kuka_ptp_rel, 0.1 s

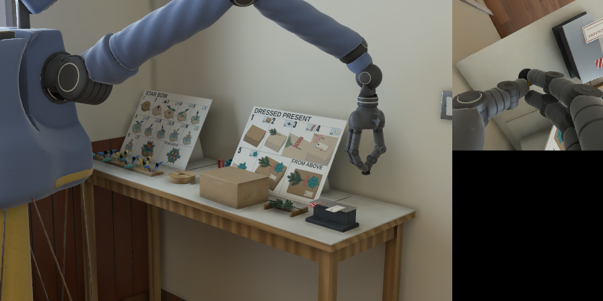R joints -13 123 -24 84 -53 36 -46, 530 -939 166, 1 0 -100, -75 66 -1, 0, tips 0 -9 176, 15 9 178, -15 7 177. Torso joints 610. Base. Camera -1324 -1677 645, 81 54 -22, 56 -83 1

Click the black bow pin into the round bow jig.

PTP_REL {A1 3.10, A2 0.85, A3 -2.91, A4 3.50, A5 1.30, A6 -1.20, A7 2.30}
GRIP(0.6)
SET_torso({t1 1.0})
